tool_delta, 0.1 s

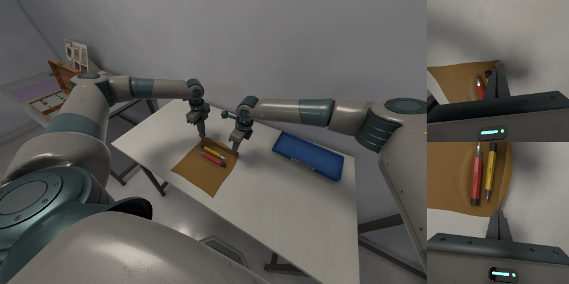R 106 561 436, -8 100 6, 54 -1 84, 2. L -60 562 543, 8 100 -5, 54 0 84, 2. Base. Head 27 49. Camera 1476, 0 76 66, 100 0 0

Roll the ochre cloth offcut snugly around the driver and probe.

R501450491501500500501 L499450491501500500503 B500500500
